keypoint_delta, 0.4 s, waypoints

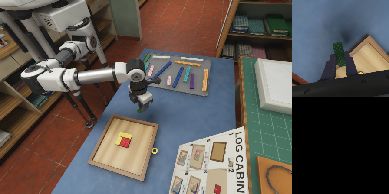R -63 548 397, 0 100 1, 63 0 -78, 20. Base. Camera 638, -7 77 64, 100 9 0

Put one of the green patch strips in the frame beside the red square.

R460503386506499475492499522
